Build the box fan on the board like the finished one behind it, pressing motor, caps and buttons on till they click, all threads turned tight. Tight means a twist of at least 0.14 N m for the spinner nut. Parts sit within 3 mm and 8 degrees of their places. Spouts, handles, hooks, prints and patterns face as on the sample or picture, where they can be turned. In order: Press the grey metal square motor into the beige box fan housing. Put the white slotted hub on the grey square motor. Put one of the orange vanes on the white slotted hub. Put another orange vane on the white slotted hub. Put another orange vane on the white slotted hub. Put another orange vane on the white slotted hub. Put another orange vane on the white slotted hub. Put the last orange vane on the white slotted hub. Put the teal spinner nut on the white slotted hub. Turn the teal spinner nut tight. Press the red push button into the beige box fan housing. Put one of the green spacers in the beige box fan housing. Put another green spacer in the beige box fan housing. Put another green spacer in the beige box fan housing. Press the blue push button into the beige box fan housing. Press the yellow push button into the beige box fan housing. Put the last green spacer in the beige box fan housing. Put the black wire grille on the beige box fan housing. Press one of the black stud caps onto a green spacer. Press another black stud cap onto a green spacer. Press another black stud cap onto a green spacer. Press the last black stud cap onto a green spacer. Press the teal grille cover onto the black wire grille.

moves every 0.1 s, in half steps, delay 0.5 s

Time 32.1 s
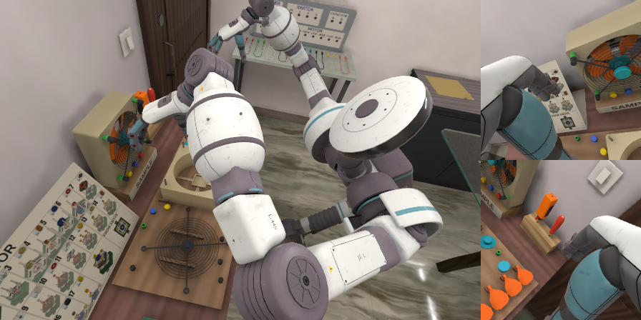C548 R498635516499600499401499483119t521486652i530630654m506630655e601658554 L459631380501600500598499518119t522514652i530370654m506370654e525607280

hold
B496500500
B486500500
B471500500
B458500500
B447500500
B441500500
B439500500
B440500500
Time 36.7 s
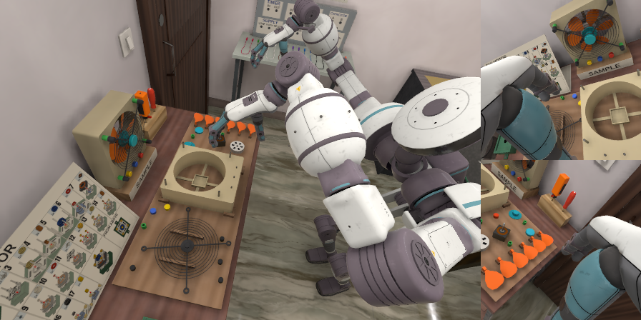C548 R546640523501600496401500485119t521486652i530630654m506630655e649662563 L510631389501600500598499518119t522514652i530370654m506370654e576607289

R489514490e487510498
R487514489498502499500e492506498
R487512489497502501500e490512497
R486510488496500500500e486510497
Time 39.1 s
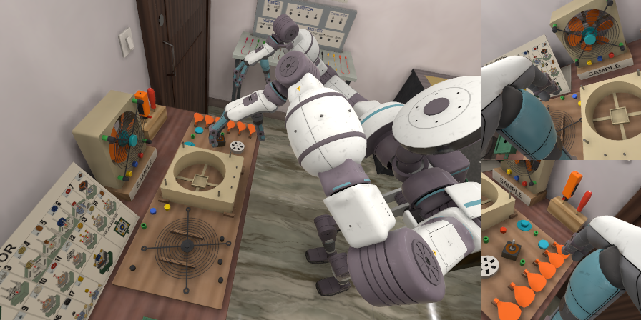C548 R529655505505599486401504490119t521486652i530630654m506630655e630671559 L510631389501600500598499518119t522514652i530370654m506370654e577606289

R487506478500502500500e480500495
R484504479e482496496
R486504479e482496496
R487502480502500501500e482496496
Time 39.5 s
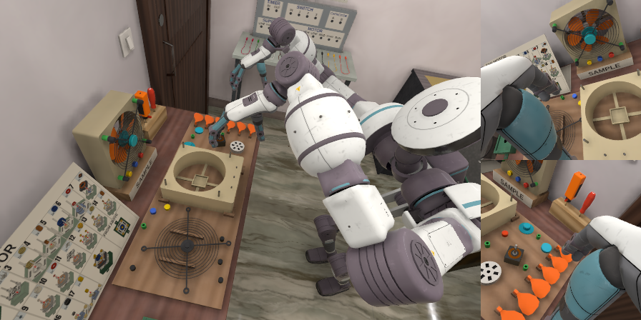C548 R525656500505599486400504491119t521486652i530630654m506630655e626670558 L510631389501600500598499518119t522514652i530370654m506370654e576607289

R487502480502502501500e481496493
R487502480502502501500e481494493
R487502480502502501500e484492496
R489504481e486496497
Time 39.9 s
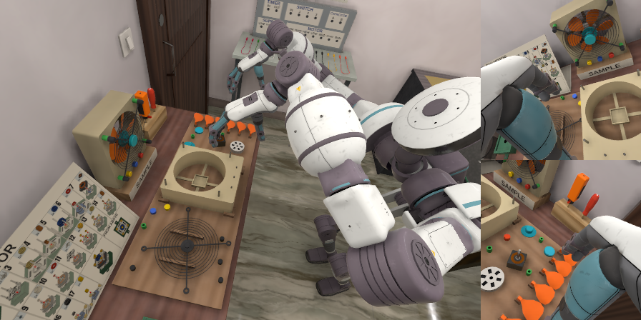C548 R522657495506599486400504492119t521486652i530630654m506630655e622669557 L510631389501600500598499518119t522514652i530370654m506370654e576607289

R488500483502502501500e485492495
R488500483e487488496
R490500484502502501500e488484496
R492502485502502501500e488486496
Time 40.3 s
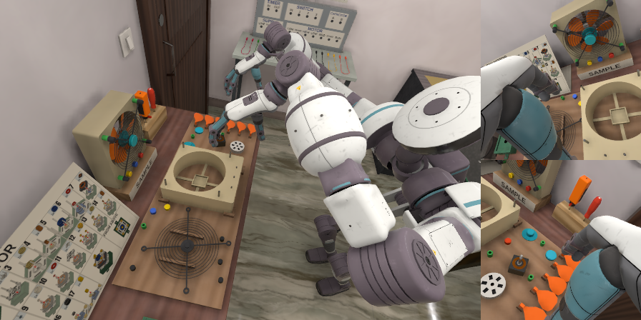C548 R520657491505599488400504493119t521486652i530630654m506630655e619668556 L510630389501600500598499518119t522514652i530370654m506370654e577606289

R489500486502502501500e490484497
R491502487502502501500e492486498
R492500489502502501500e494486499
R492500489504502502500e494488499
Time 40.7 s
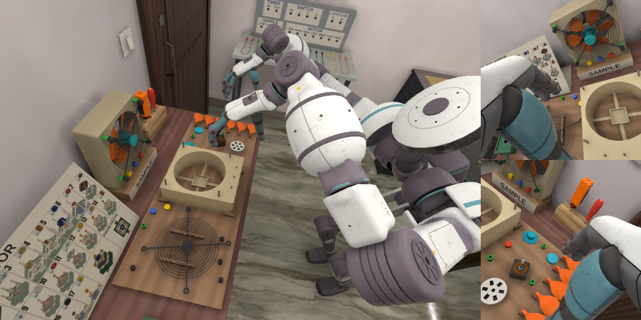C548 R517658488505599489400504494119t521486652i530630654m506630655e616666555 L510630389501600500598499518119t522514652i530370654m506370654e577606289

R492498489504504502500e494486499
R494500490e496488500
R494500490502502501500e497490501
R493500492502502501500e497488501
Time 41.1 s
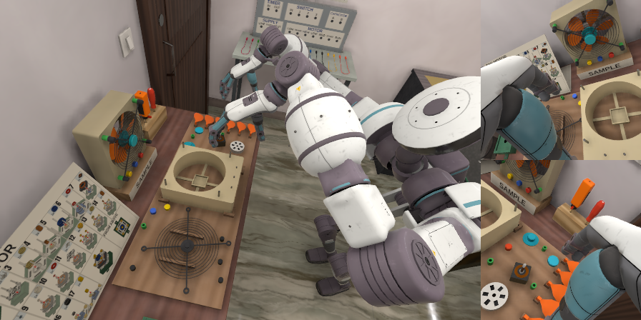C548 R515658485505599491400504496119t521486652i530630654m506630655e613663555 L510631389501600500598499518119t522514652i530370654m506370654e576607289

R495498493502504501500e495484497
R496500494502504501500e495488497
R494500495504502502500e496486498
R496502496504502502500e496488498
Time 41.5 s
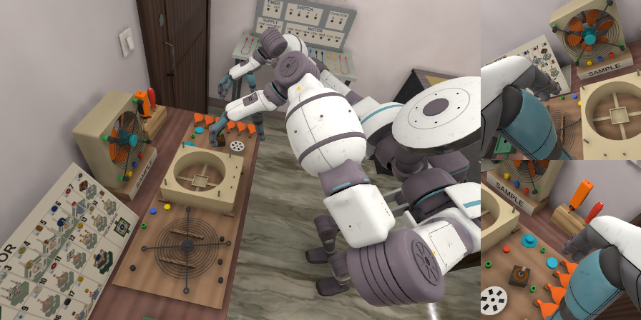C548 R514658483504600493400504498119t521486652i530630654m506630655e611660554 L510631389501600500598499518119t522514652i530370654m506370654e576607289

R496500496e498486499
R496500498502502501500e498488499
R496498498502504501500e496488498
R497500496502504501500e496488498
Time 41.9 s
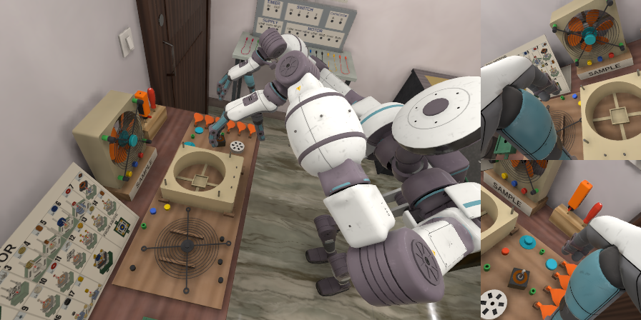C548 R512658481503600494400503501119t521486652i530630654m506630655e610658554 L510630389501600500598499518119t522514652i530370654m506370654e576606289

R496500498e498490499
R496500500502502501500e498490499
R496500500502502501500e498490499
R498500499501502503500e502496501
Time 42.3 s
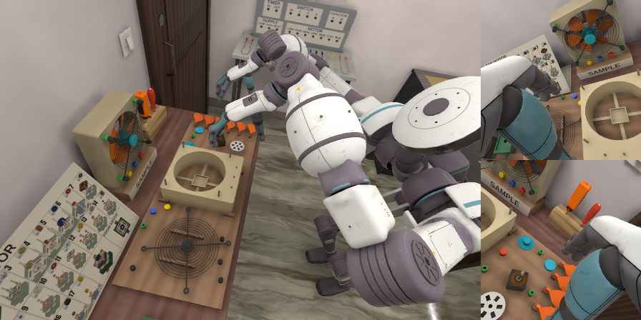C548 R511659481502600496400502502119t521486652i530630654m506630655e610655554 L510631389501600500598499518119t522514652i530370654m506370654e576607289

R498500499501502503500e502494501
R498500499502502501500e498492499
R498498499502502501500e498492499
R498500499502502501500e498494499
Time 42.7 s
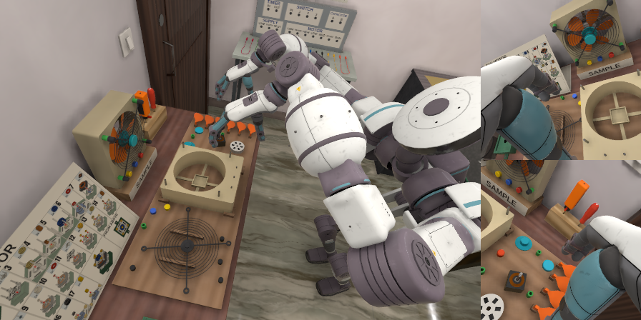C548 R510659480502600497400502505119t521486652i530630654m506630655e609653554 L510631389501600500598499518119t522514652i530370654m506370654e576607289

R497500501502502501500e498494499
Re498494499
R499500502500502500500
hold
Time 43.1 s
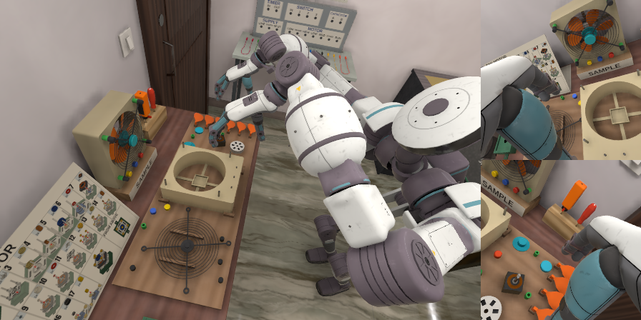C548 R510658480501600498400501506119t521486652i530630654m506630655e609652554 L510631389501600500598499518119t522514652i530370654m506370654e576607289

R497500501502502501500
Re502492501 Le499500502
hold
hold
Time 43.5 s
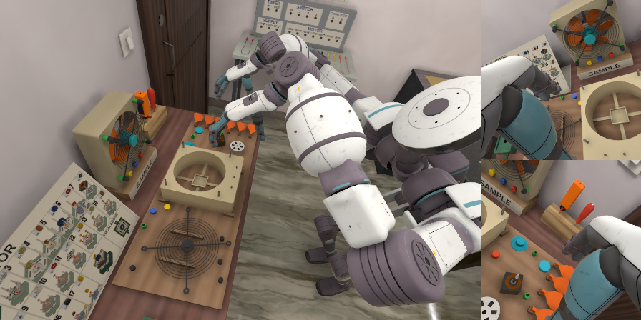C548 R510659480500600499400501508119t521486652i530630654m506630655e609650554 L510631389501600500598499518119t522514652i530370654m506370654e576607289

R500500500
hold
hold
hold
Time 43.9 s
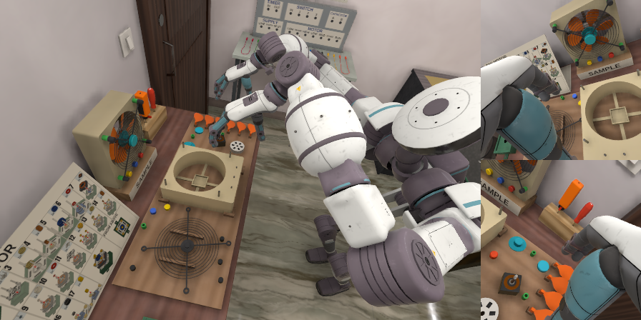C548 R509659480500600500400500509119t521486652i530630654m506630655e609650553 L510631389501600500598499518119t522514652i530370654m506370654e576607289

hold
Ri501500500
Ri502500500m501500500
Ri503500500m502500500
Rm503500500
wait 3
Ri501500500
R498502499t500502501i501495501m500498500 L498504495
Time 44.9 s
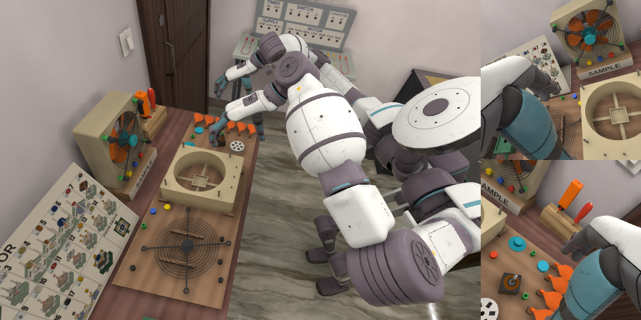C548 R509659481500600500400500509119t521486652i532629654m507630655e609649554 L510631389501600500598499518119t522514652i530370654m506370654e576607289

R496512496500498500500t500505501i500491501m500494500 L492512480500502500500
R492524489500496500500t500509501i500489500m500491500 L485522459500506500500
R486538484500492500500t500511501i500490500m500489500 L477534435500508500500
R481550479500488500500t500511501i500490500m500489500 L470542420500510500500e523542431
R479558476500484500500i500490500m500489500 L466548411500512500500e526546430
R477562475499482502500i500489500m500489500 L468548412500512500500e530546430
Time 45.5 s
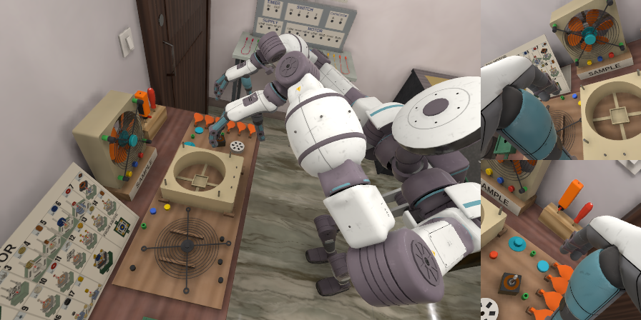C548 R509659481500600500400500509119t521487652i534628654m509630654e609649554 L510631388501600500598499518119t522514652i530370654m506370654e576607288

R476564477499480502500t500501498i500495500m500489500 L468548412500512500500e531550433
R478566478500480500500t500505499i500495500m500495500 L468546412500514500500e533546438
R478566478500482500500t500508499i500496500m500495500 L466546411500514500500e533546443
R479566479499482502500t500510500m500496500 L466548411500514500500e534548445
